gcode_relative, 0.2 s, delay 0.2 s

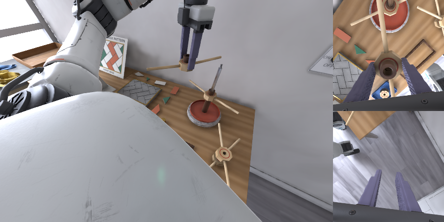R 470 -234 363, 0 0 -100, 93 -37 0, 32. L 445 362 348, -2 0 -100, -29 -96 1, 57. Base. Head 53 49. Camera 118 62 557, 40 53 -75, 80 -61 0

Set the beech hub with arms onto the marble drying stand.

T2 G91 G1 X45.2 Y-24.8 Z8.0 A0.1 B-0.1 C-9.8 S46.8
